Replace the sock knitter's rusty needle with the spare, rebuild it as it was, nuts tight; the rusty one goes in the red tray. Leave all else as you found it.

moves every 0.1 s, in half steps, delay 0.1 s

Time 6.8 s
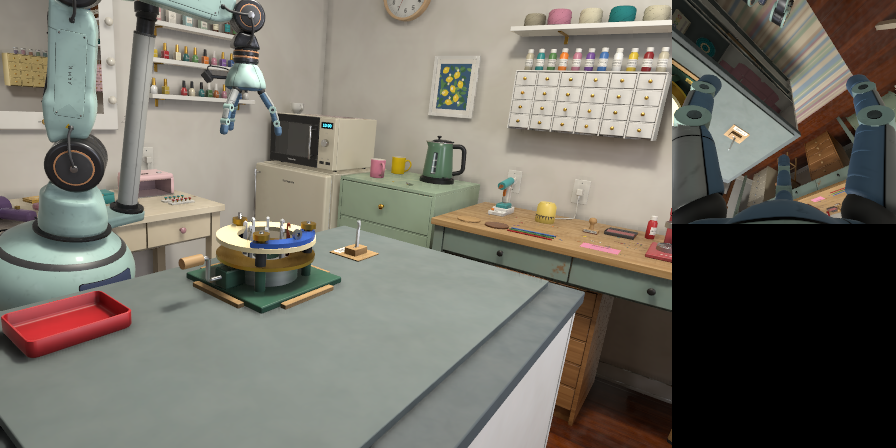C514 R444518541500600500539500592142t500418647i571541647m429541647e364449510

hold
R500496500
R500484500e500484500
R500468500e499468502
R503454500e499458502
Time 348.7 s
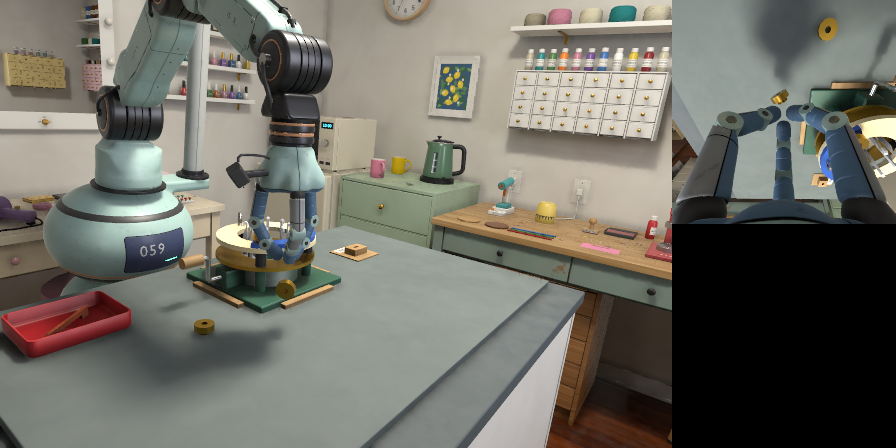C514 R486550409500600500464500593003t500490644i508504643m491504645e432455469

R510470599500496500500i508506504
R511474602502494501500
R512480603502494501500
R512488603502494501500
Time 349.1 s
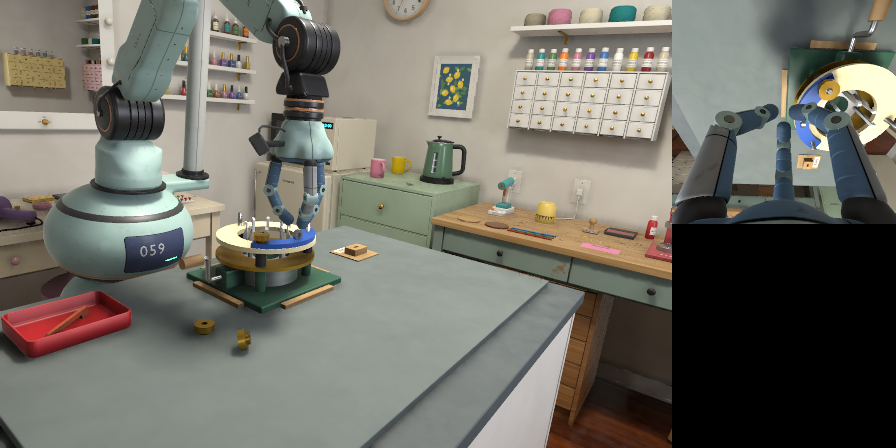C514 R488543431500600499461501592016t500483647i514508646m487507646e429443483

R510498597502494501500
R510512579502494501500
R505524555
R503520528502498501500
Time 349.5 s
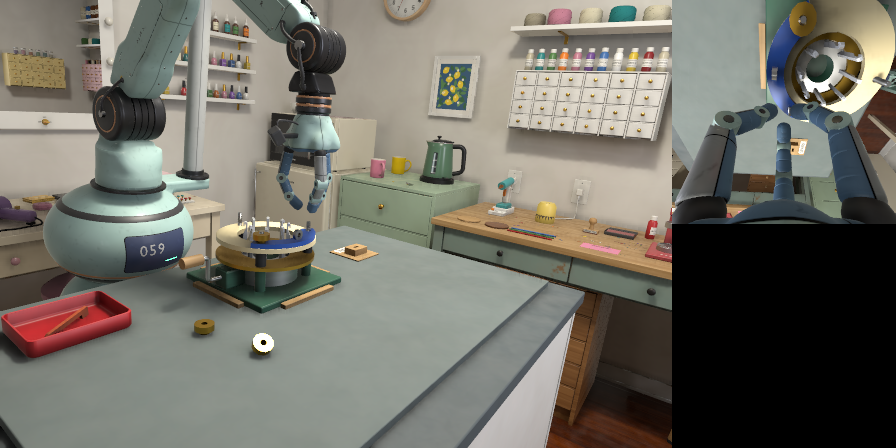C514 R490542451500600499457501590018t500483647i515509646m486508646e427437493

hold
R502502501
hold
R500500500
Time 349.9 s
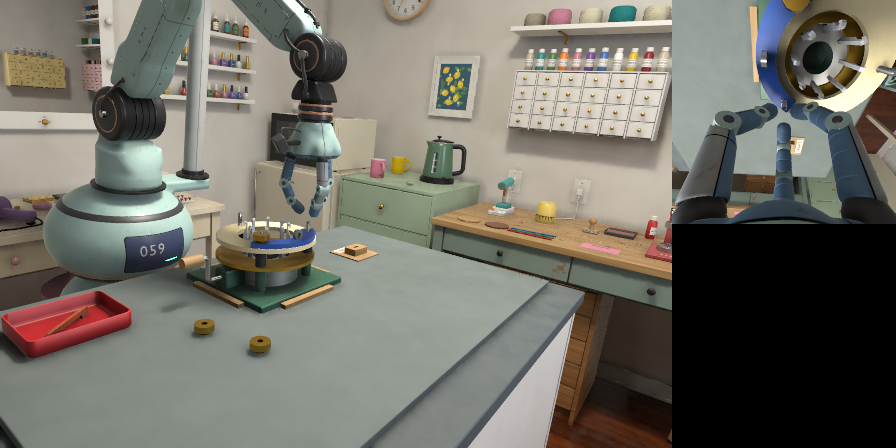C514 R491545455499600500456500590018t500483647i515509646m486508646e428437493

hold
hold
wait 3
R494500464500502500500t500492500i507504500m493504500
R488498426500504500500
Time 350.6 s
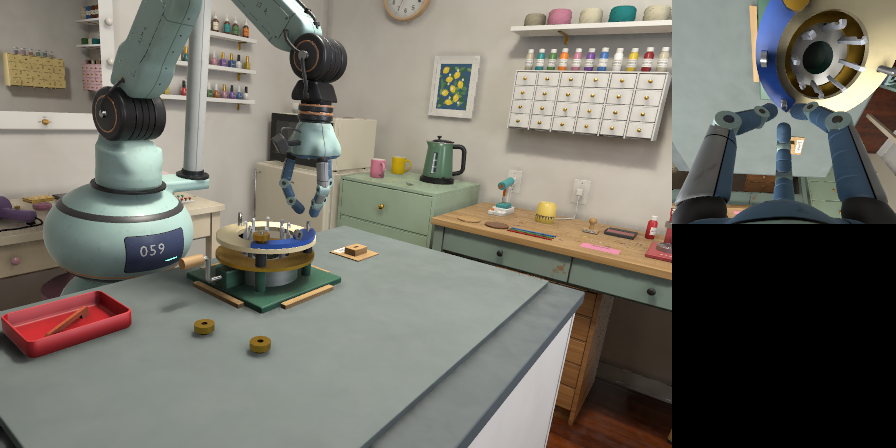C514 R491545455500600500456500590018t500483647i515509646m486508646e428437493

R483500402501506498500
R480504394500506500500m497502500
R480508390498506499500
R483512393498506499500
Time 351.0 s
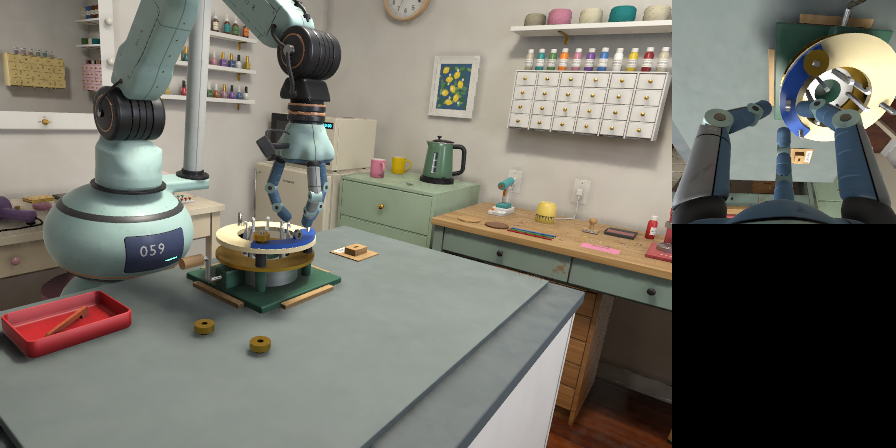C514 R487545436500600501459499591033t500475647i521512646m479512646e429442484

R482516395498508499500
R481522392500508500500
R483530398499506502500
R482540399497506501500
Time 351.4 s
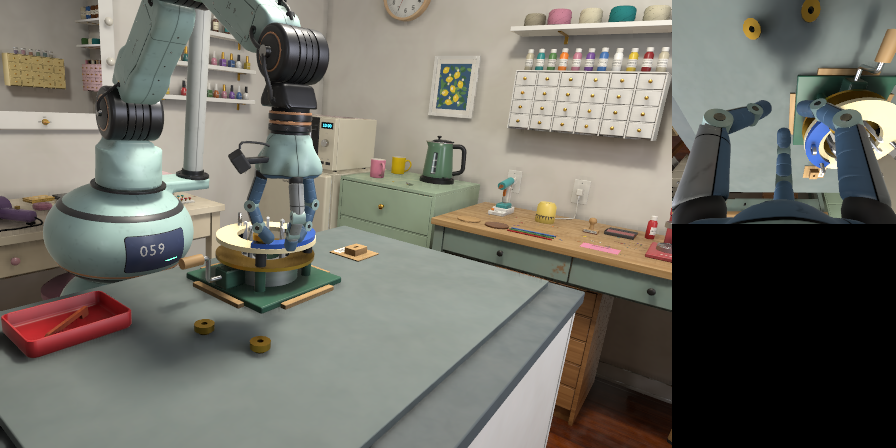C514 R484548413500600501464499593034t500475647i522513646m478512646e430452471

R484556409498506499500
R488566426498506499500
R492570450498506499500
R496560474498506499500
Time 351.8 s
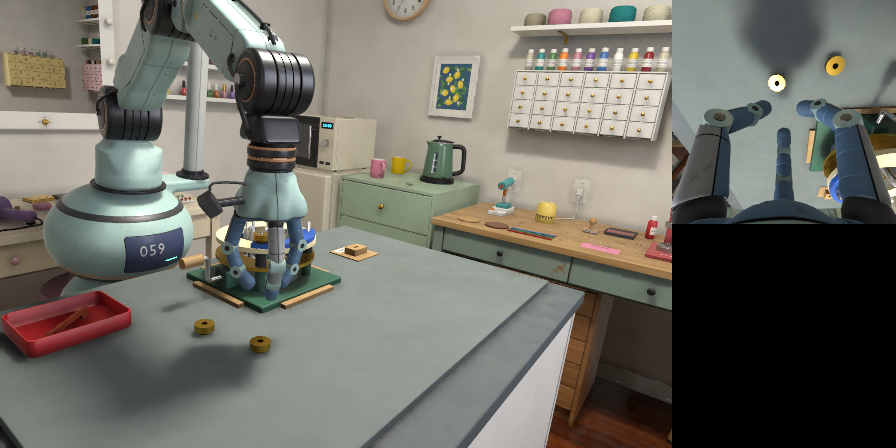C514 R481560393500600501468499595034t500475647i522513646m478513646e432468458

R499536493498504499500
R501514498
R500502500
hold
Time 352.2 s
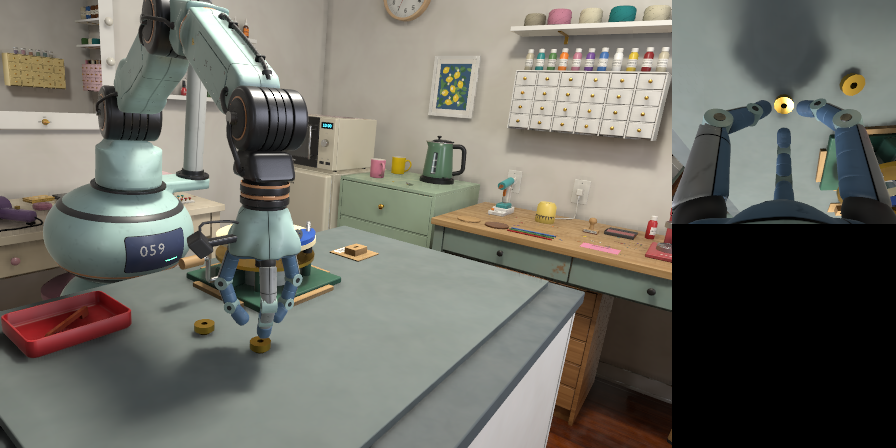C514 R480568390500600500471500596034t500475647i522513646m478513646e433474455

hold
R500506500
R500514500
R500520500
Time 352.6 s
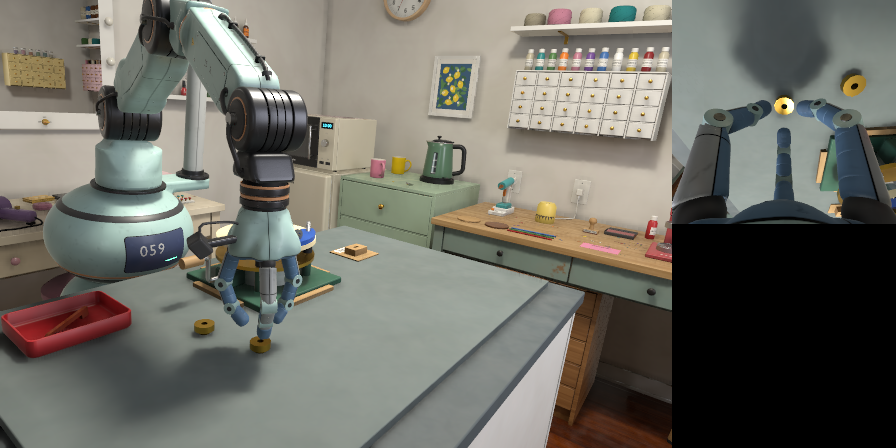C514 R480569390500600500471500596034t500475647i522513646m478513646e433474455

R502520501
R499522502
R500520500
R500516500
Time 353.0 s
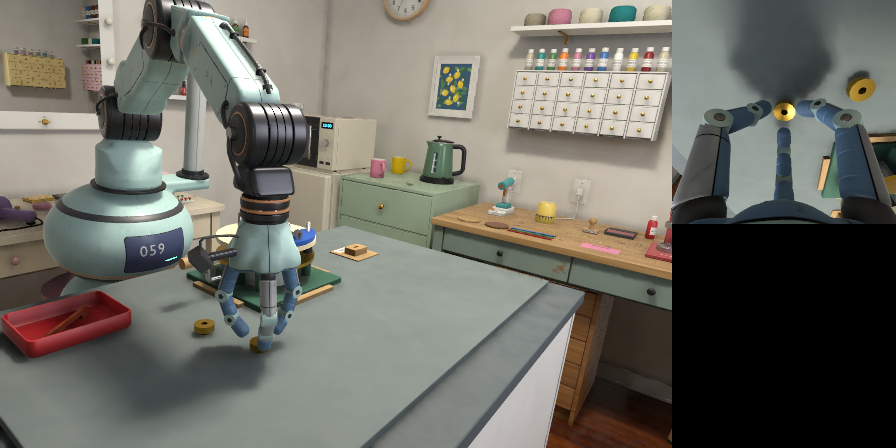C514 R480573390500600500471500596034t500475647i522513646m478513646e433476454

R500510500
R500506500
hold
hold
